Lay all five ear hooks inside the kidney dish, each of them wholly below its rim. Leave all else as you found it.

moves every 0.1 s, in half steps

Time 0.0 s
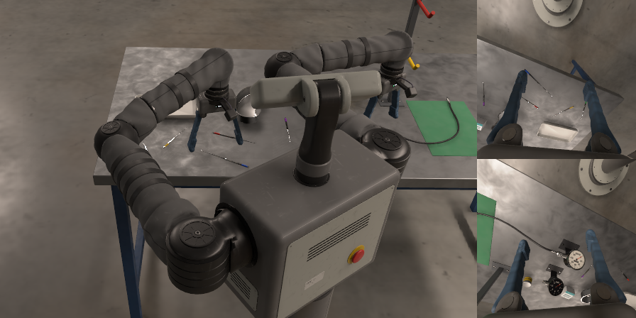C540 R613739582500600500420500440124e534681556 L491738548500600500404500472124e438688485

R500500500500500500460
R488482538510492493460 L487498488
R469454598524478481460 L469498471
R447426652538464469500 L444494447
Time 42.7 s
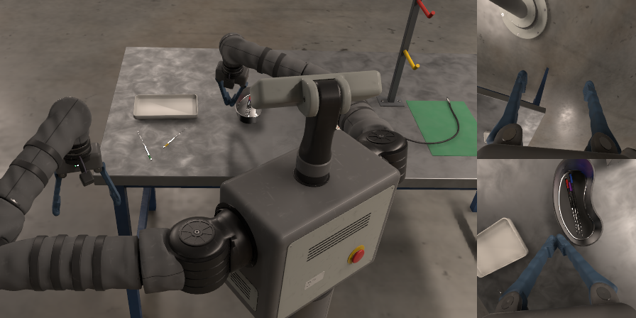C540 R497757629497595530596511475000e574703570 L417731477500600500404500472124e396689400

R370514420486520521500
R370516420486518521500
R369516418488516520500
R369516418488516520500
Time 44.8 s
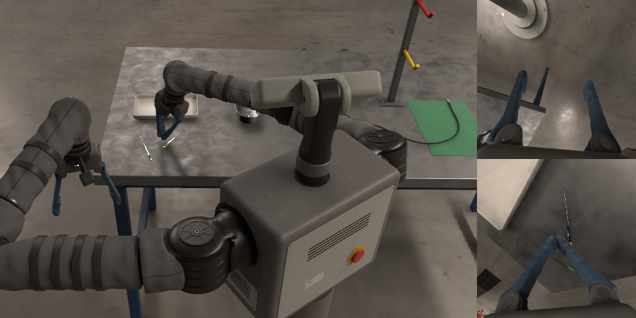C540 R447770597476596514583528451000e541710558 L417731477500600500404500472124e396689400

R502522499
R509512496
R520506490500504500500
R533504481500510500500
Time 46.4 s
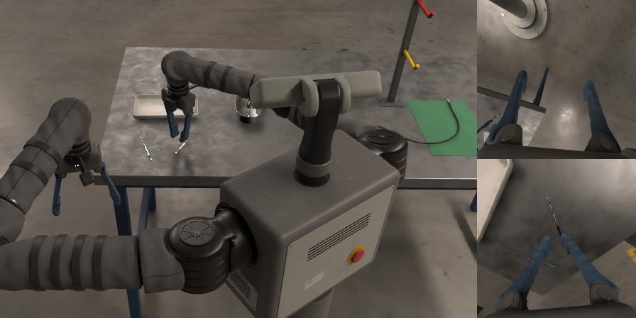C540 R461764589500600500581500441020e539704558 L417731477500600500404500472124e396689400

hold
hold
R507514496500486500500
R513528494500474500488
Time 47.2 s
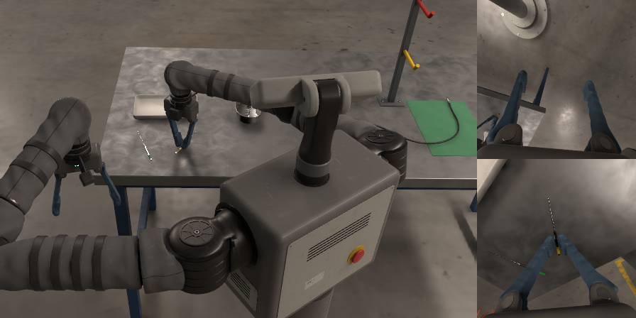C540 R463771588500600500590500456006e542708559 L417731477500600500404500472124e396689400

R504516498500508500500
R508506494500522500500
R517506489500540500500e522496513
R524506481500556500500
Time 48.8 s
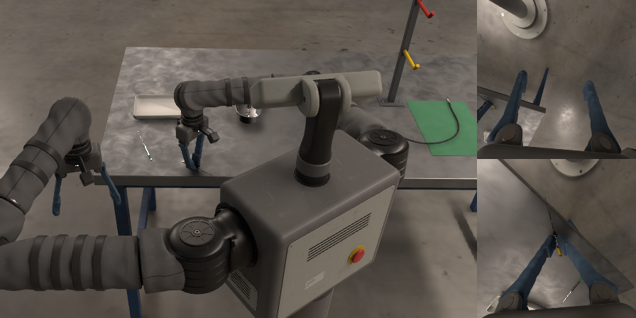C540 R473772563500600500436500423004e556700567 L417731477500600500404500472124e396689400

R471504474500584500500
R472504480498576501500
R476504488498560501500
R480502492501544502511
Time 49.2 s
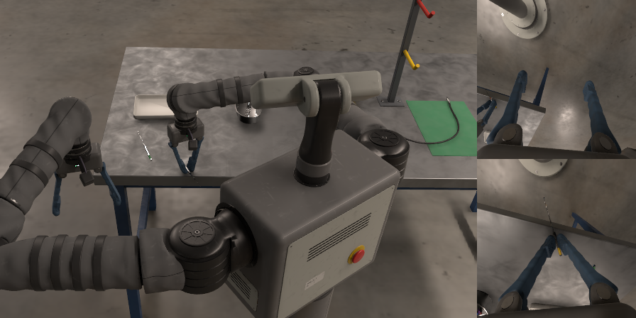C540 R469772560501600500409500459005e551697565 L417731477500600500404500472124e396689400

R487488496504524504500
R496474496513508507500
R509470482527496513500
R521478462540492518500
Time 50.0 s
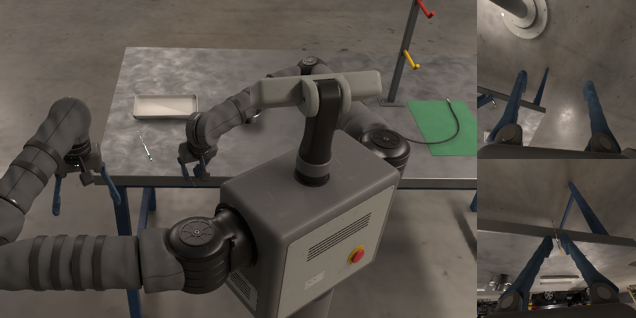C540 R473768549482591537409499458016e555689567 L417731477500600500404500472124e396689400

R509498482520496508500
hold
R501500497
hold
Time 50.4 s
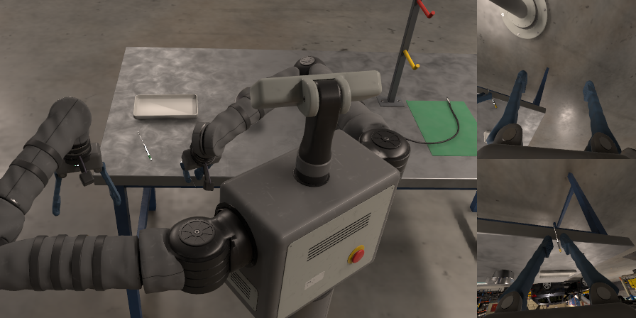C540 R474767547479588543410500457016e553689566 L417731477500600500404500472124e396689400

hold
hold
R501514502
R499530503e502528499
R499536503e500534500
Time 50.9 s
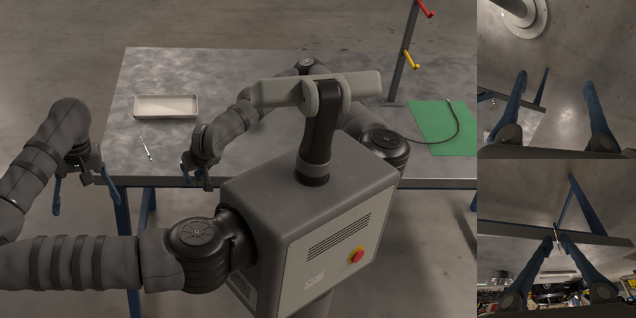C540 R474770547480588543410500457016e553690566 L417731477500600500404500472124e396689400

R500530500
R500518500
hold
hold
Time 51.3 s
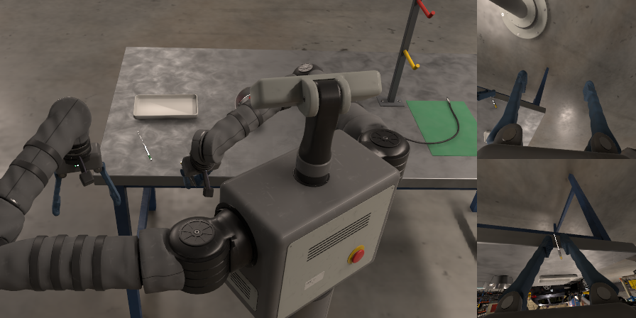C540 R474774547480588542410500457016e553694566 L417731477500600500404500472124e396689400

R500500500500500500484
hold
hold
hold
hold
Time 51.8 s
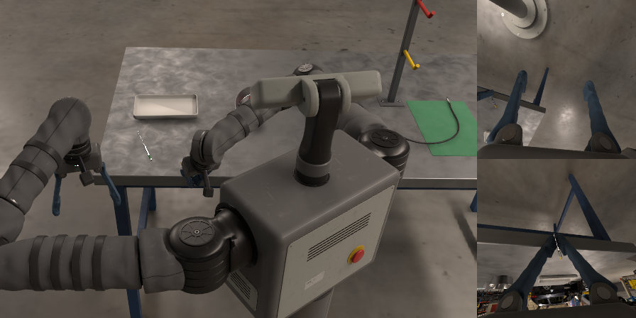C540 R474774547480588542410500457001e553694566 L417731477500600500404500472124e396689400

hold
R500496500
R501476502
R504454507500504500500
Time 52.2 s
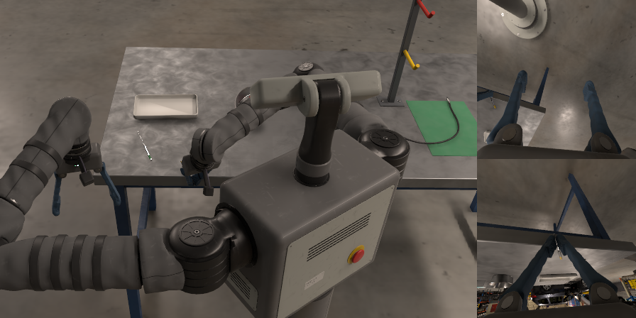C540 R474773547480588542410500457000e553693566 L417731477500600500404500472124e396689400

R517442534500510500500
R532444564500516500500
R549460594499520498500
R558472607499522498500
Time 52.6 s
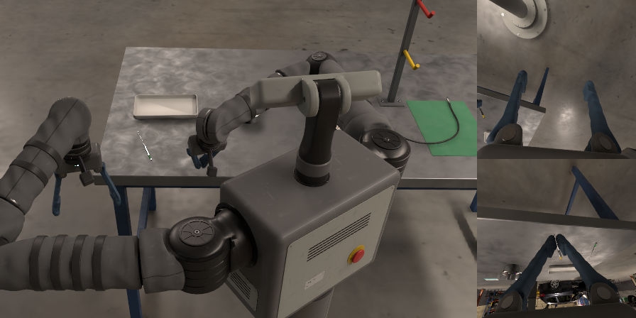C540 R480763559484588544406500466000e561686569 L417731477500600500404500472124e396689400

R559478613500522500500
R559474613502522499500
R559472613502522499500
R559468613502522499500
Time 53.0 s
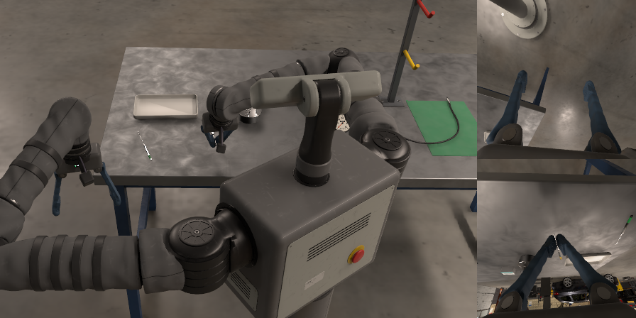C540 R490759577490588546403500477000e575684571 L417731477500600500404500472124e396689400

R559468613500522500500
R559468613500522500500
R561474613500522500500
R561478613502522499500
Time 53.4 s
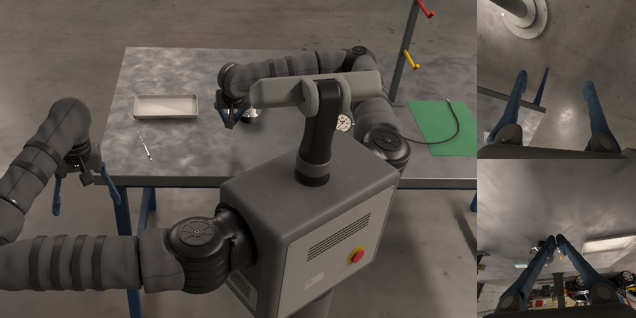C540 R502753600497589546400500493000e586683571 L417731477500600500404500472124e396689400

R562484614503522501500
R560486615503522501500
R560492615502522499500
R557494608502520499500
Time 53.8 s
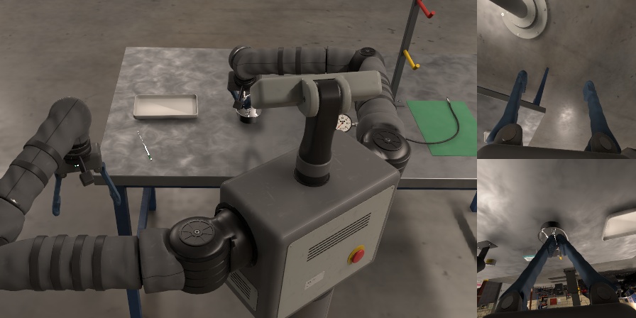C540 R513750621503589546400500507000e591683571 L417731477500600500404500472124e396689400

R549496592502516499500
R538494571503512501500
R523496542503508501500
R510498520
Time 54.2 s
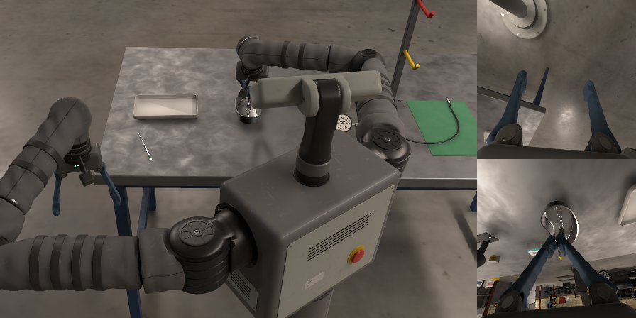C540 R519750632506588546401500514000e592684571 L417731477500600500404500472124e396689400

hold
hold
hold
R495522512
R489546523497500499500
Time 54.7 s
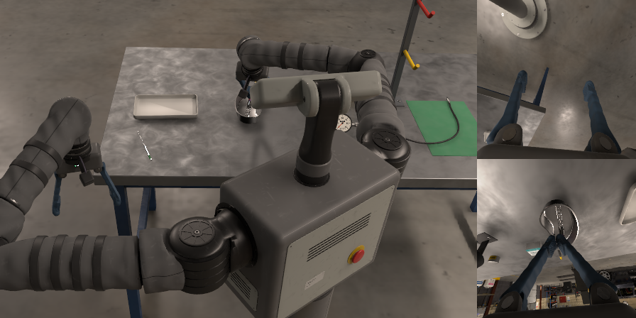C540 R519752634507588547401500514000e592685571 L417731477500600500404500472124e396689400

R487576527489500501500
R488590522481500503500
R495584512480500505500
R497564504484500504510
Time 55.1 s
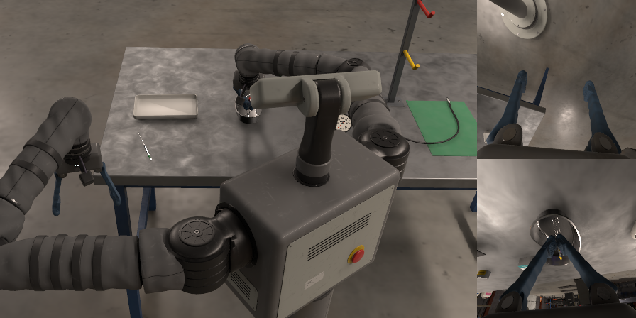C540 R517765637506592538401500514000e585692572 L417731477500600500404500472124e396689400

R500536500492500502507
hold
hold
hold
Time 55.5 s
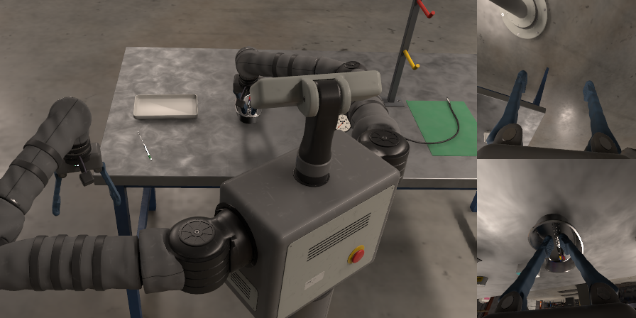C540 R517769637505594535401500514013e584694572 L417731477500600500404500472124e396689400

hold
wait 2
R500474500500500500521
R494446496498498501500
R470426480496492502500e496460500
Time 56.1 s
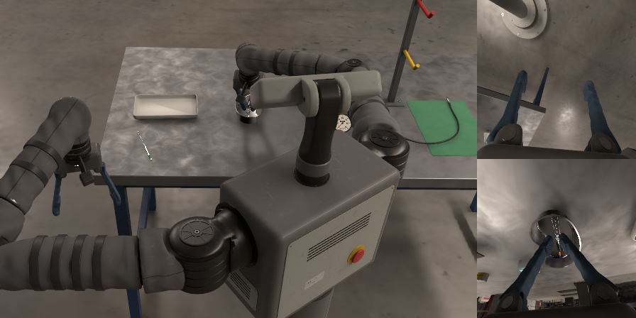C540 R516764637505594534401500514013e584693572 L417731477500600500404500472124e396689400

R439432459495484503500e480462501
R406458438493480504500e459476498
R385486423493476504500e443492497
R375506415494476505500
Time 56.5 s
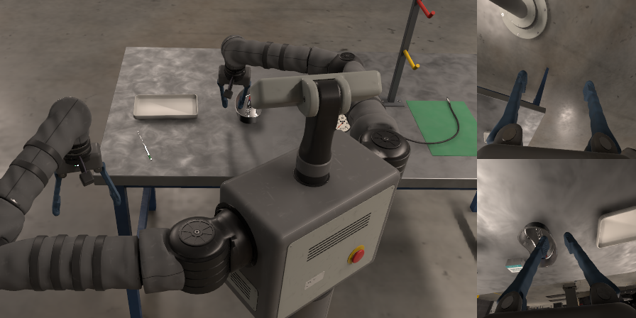C540 R500757626498595531400498501034e578688572 L417731477500600500404500472124e396689400

R371512413494476505500
R371514413495476507500
R371514413495476507500
R372514415495474507500
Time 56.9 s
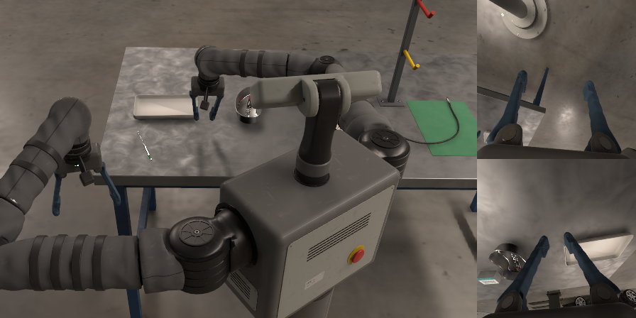C540 R476759610490596527401494486034e565690570 L417731477500600500404500472124e396689400

R371512413495474507500
R371512413497474508500
R372512415497476508500e411512466
R377510416497478508500e413510461
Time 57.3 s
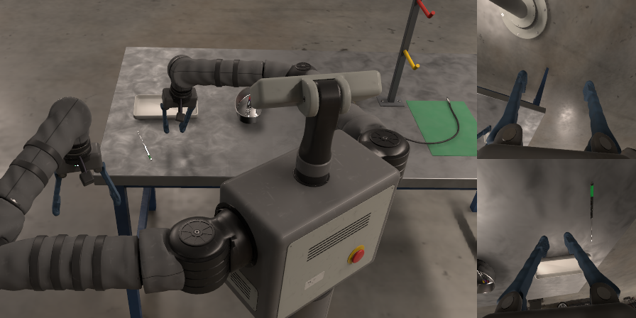C540 R453762595482596523405489471034e548693565 L417731477500600500404500472124e396689400

R385510423497478508500e418512458
R405508436499482507500
R429506453501486506500
R459504472
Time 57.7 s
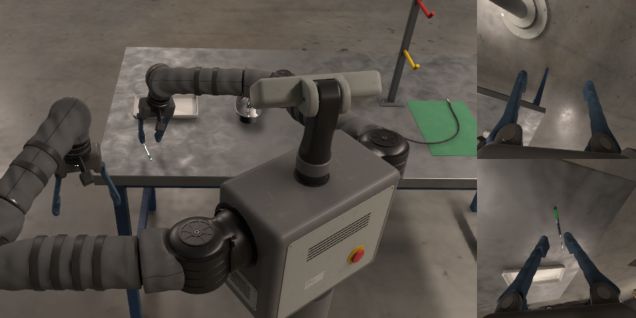C540 R437763584477595520409486461034e535695557 L417731477500600500404500472124e396689400

hold
R495500498
hold
hold
hold
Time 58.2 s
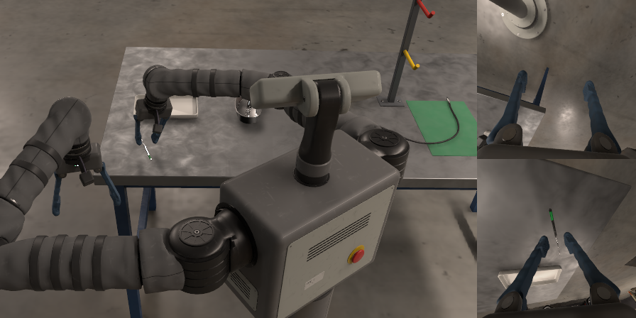C540 R435763583476595520409485461034e533695556 L417731477500600500404500472124e396689400

R498518501500500500466
R495534503
R495544503
R496538502
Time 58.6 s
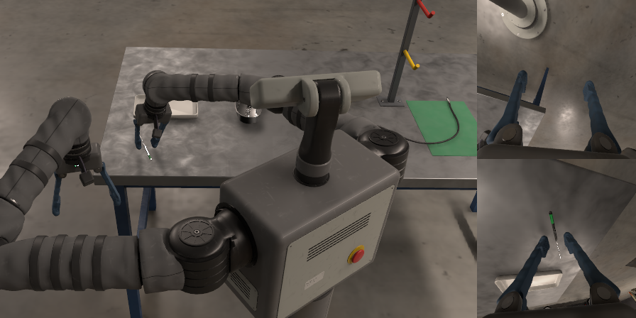C540 R435769584476595520409485461027e532698555 L417731477500600500404500472124e396689400

R500530500
R499520498
R499512498
R501510497
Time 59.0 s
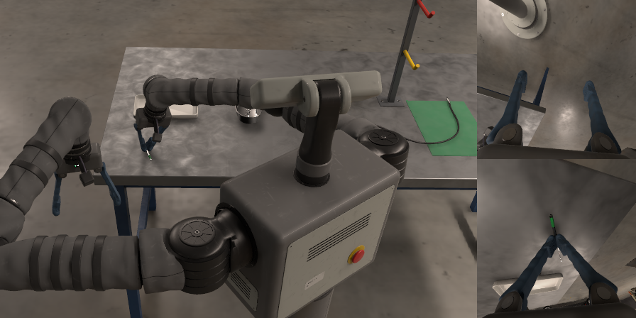C540 R435771584476595520409485461000e532700555 L417731477500600500404500472124e396689400

R505508488
R512508476
R520508456
R528508439
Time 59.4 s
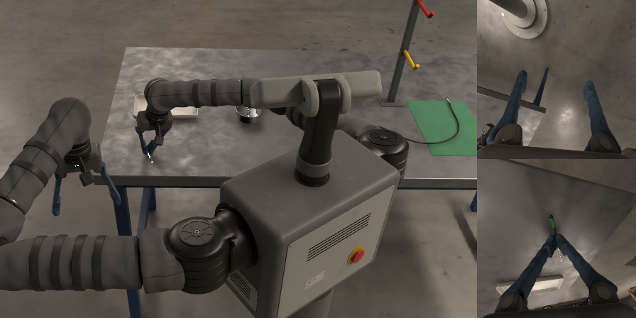C540 R437771579475595521409485461000e534700556 L417731477500600500404500472124e396689400

R533510427e533490521
R534510425
R530510436
R524506450496500497514
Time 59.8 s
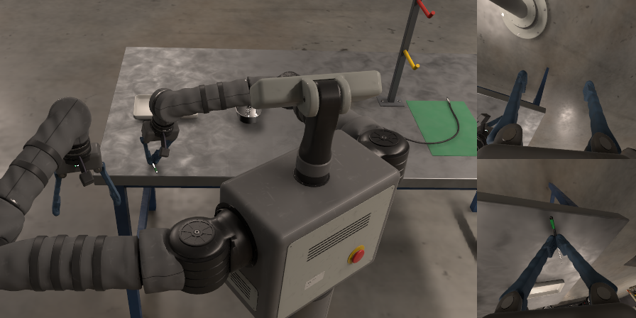C540 R442771567475595521409485461000e540698560 L417731477500600500404500472124e396689400

R516494470495500494500
R508480485489498488500
R500470500481498476500
R498466505474498466500
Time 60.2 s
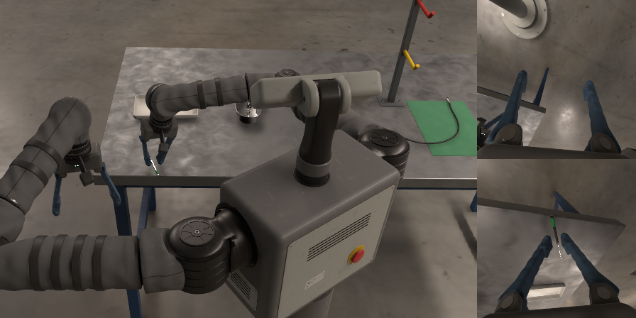C540 R443768565484598513408490461020e538695559 L417731477500600500404500472124e396689400

R496470502474498466500
R497476499478498473500
R500486500487498482500
hold
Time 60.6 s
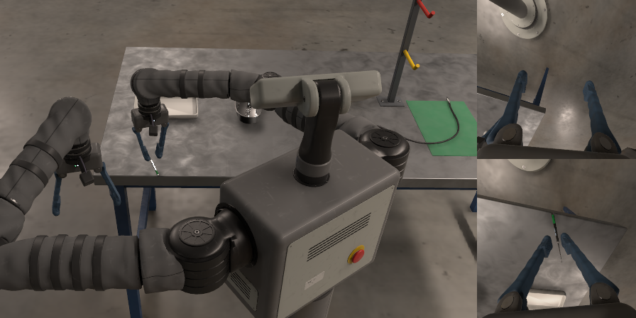C540 R443764565500600500408500460020e526693551 L417731477500600500404500472124e396689400

hold
R500500500500500500500
hold
hold
R502516495
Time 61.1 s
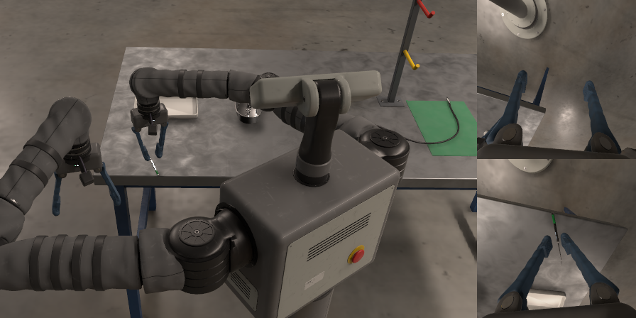C540 R443764565500600500408500460020e525693550 L417731477500600500404500472124e396689400

R503532492500498500488
R504542491
R502538495
R501530497
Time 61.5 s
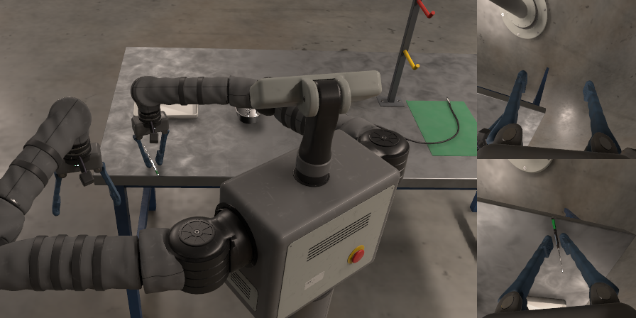C540 R443771564500600500409500460008e525696550 L417731477500600500404500472124e396689400

R502520499500498500500
R509512504500490500500
R519504511500480500500
R533504521500464500500
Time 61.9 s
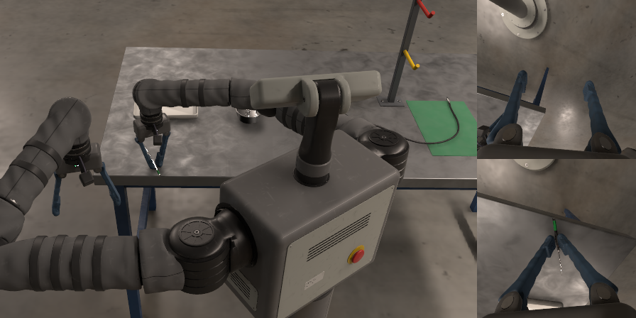C540 R445772564500600500412500452006e526698551 L417731477500600500404500472124e396689400

R548504532500450500500
R555504546500434500500
R560504562502422499500
R557504572499414498500
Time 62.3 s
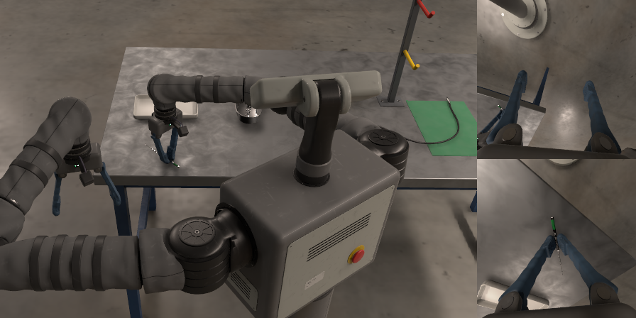C540 R454772572499600500439500421005e536700557 L417731477500600500404500472124e396689400

R547504575499414498500
R537504578499420498500
R526504574500430500500
R515504557502444499500
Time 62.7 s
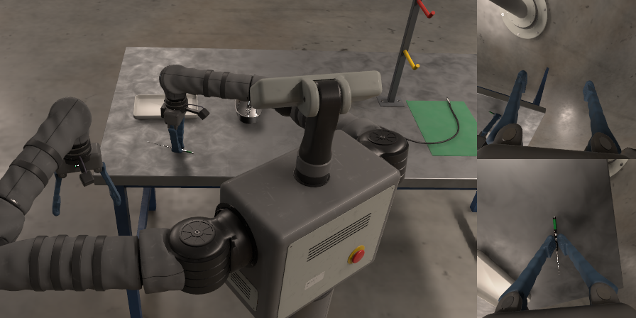C540 R460772584500600500478500402005e539702559 L417731477500600500404500472124e396689400

R506504539500458500500
R504504516502468499500
R502504490502470499500e506498504
R503504467500462500500
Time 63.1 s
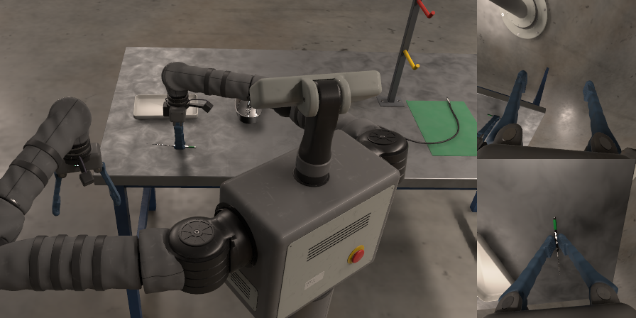C540 R461772588500600500502500400006e539703559 L417731477500600500404500472124e396689400

R507504443500450500500
R516504425500434500500
R526504418500424500500
R540504415497416499500
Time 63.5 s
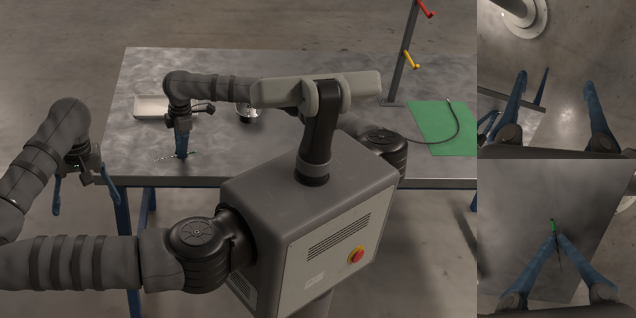C540 R463772577499600501538501408005e546705562 L417731477500600500404500472124e396689400

R551504418497414499500
R562504428498412496500
R567504437499414498500
R562504453499422498500
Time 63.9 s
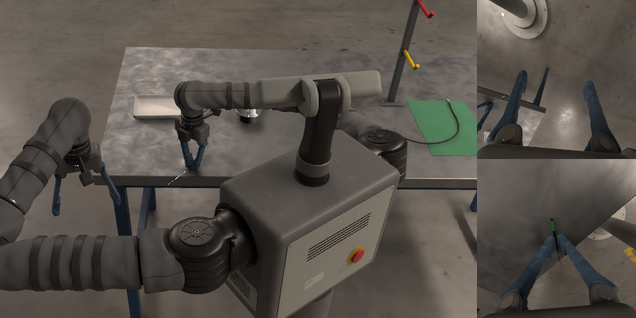C540 R474772563499600501584501445005e557708566 L417731477500600500404500472124e396689400

R547504469497432499500
R532504484498446496500
R521502492498460496511
R511488495504478496500
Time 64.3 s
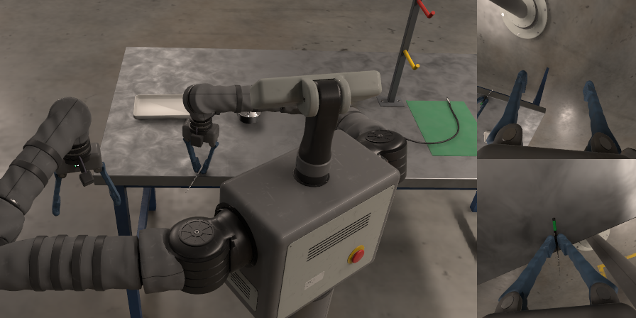C540 R480772560500600500597501474006e563710567 L417731477500600500404500472124e396689400

R503474492511492495500
R491470478527502491500
R483478462540508486500
R479488450550510484500
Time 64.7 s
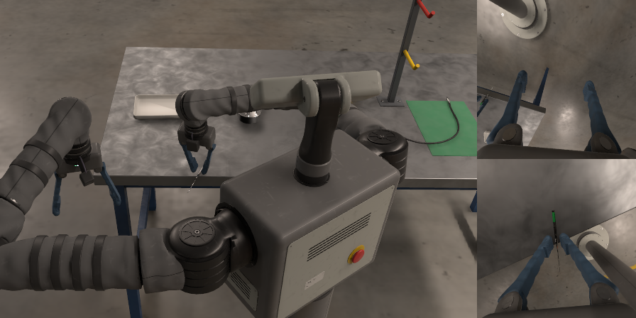C540 R478768555506598518596499474016e557704566 L417731477500600500404500472124e396689400

R479492450553510485500
R484496459546508488500
R489496470534506492500
R495498485520504495500
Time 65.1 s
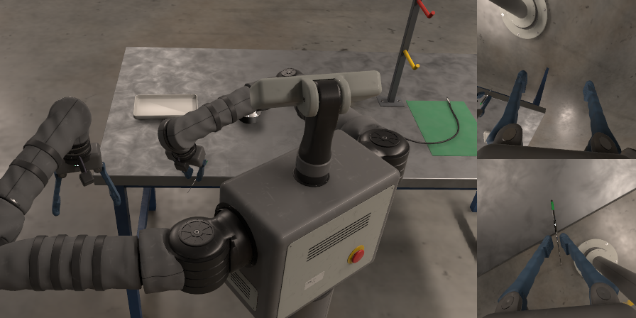C540 R476767548514589542595500469016e540695560 L417731477500600500404500472124e396689400

R496498493510502497500
hold
hold
hold
R501516497
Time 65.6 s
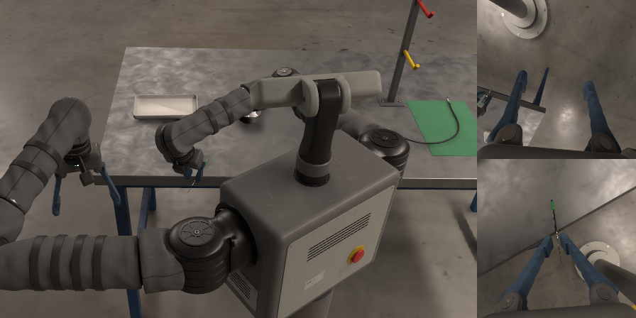C540 R475767548515588545595500468016e537693559 L417731477500600500404500472124e396689400

R501530497
R501538497
R499530498
R499520498
